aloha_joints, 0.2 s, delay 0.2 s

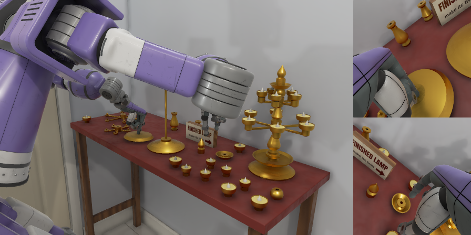R joints 84 62 -69 122 40 -67 58, 497 -203 123, 0 0 -100, 99 10 0, 29, tips 17 17 125, 21 83 125, 5 40 64, -10 38 59. L joints 67 53 -70 121 18 -71 72, 462 163 27, 1 0 -100, -100 0 -1, 0, tips 21 -44 80, 17 -46 124, 6 -43 74, -10 -40 67. Torso joints 398. Base. Camera -201 -783 431, 65 70 -29, 73 -68 1
[1.176, 0.922, -1.226, 2.108, 0.312, -1.235, 1.252, 0.00, 0.021, -0.044, 0.080, 0.017, -0.046, 0.124, 0.006, -0.043, 0.074, -0.010, -0.040, 0.067, 1.459, 1.087, -1.207, 2.137, 0.704, -1.178, 1.010, 0.30, 0.017, 0.017, 0.125, 0.021, 0.083, 0.125, 0.005, 0.040, 0.064, -0.010, 0.038, 0.059, 0.398, 0.000, 0.000, 0.000]

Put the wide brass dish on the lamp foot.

[1.154, 0.906, -1.244, 2.151, 0.273, -1.281, 1.287, 0.00, 0.022, -0.044, 0.081, 0.016, -0.051, 0.125, 0.006, -0.043, 0.074, -0.010, -0.040, 0.066, 1.460, 1.087, -1.206, 2.136, 0.705, -1.178, 1.009, 0.30, 0.017, 0.018, 0.125, 0.021, 0.083, 0.126, 0.005, 0.040, 0.064, -0.010, 0.038, 0.059, 0.398, 0.000, 0.000, 0.000]
